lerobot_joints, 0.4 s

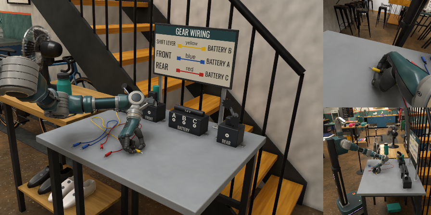R joints 57 -1 85 89 77 102 -40, 234 -513 -3, -34 -36 -87, -73 68 0, 6, tips 18 32 107, 18 62 108, 7 44 74, -10 40 66, -22 39 60. Torso joints 734. Base. Camera -782 -510 545, 94 -8 -33, -7 -100 4
{"j1.pos": 57.2, "j2.pos": -0.5, "j3.pos": 85.1, "j4.pos": 89.4, "j5.pos": 77.0, "j6.pos": 101.6, "j7.pos": -39.9, "grip.pos": 6, "thumb_x.pos": 17.6, "thumb_y.pos": 32.2, "thumb_z.pos": 106.5, "index_x.pos": 18.0, "index_y.pos": 62.3, "index_z.pos": 107.5, "middle_x.pos": 6.5, "middle_y.pos": 43.6, "middle_z.pos": 74.2, "ring_x.pos": -9.9, "ring_y.pos": 40.0, "ring_z.pos": 66.3, "little_x.pos": -21.6, "little_y.pos": 38.8, "little_z.pos": 59.7, "t1.pos": 734.2, "forward.pos": 0.0, "left.pos": 0.0, "turn_left.pos": 0.0}

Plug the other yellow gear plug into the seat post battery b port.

{"j1.pos": 57.4, "j2.pos": -0.5, "j3.pos": 85.8, "j4.pos": 89.0, "j5.pos": 76.9, "j6.pos": 101.0, "j7.pos": -39.3, "grip.pos": 3, "thumb_x.pos": 17.2, "thumb_y.pos": 35.2, "thumb_z.pos": 106.6, "index_x.pos": 18.0, "index_y.pos": 59.2, "index_z.pos": 107.8, "middle_x.pos": 6.5, "middle_y.pos": 43.7, "middle_z.pos": 73.8, "ring_x.pos": -9.9, "ring_y.pos": 40.0, "ring_z.pos": 65.8, "little_x.pos": -21.2, "little_y.pos": 39.3, "little_z.pos": 59.4, "t1.pos": 735.2, "forward.pos": 0.0, "left.pos": 0.0, "turn_left.pos": 0.0}
